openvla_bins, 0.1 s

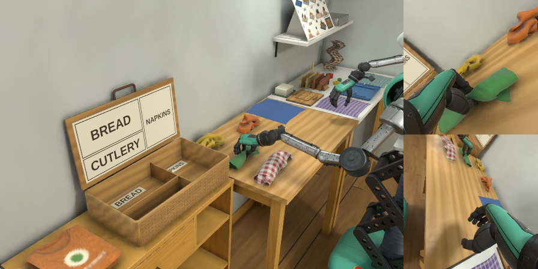R 738 -160 2043, -1 89 46, -97 10 -22, 45, tips 15 16 124, 21 77 125, 4 77 125, -13 77 122, -28 79 109. L 188 83 1750, -26 75 61, 76 55 -35, 2, tips 15 -30 124, 21 -47 124, 3 -47 126, -13 -47 122, -28 -62 109. Base. Camera 1712, 0 -89 -46

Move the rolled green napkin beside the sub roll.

128 128 128 128 128 128 122 128 128 128 128 128 128 128 128 128 128 128 128 128 128 128 128 128 128 128 128 128 0 128 128 128 128 128 128 128 128 128 128 128 128 127 127 128 128 128 128
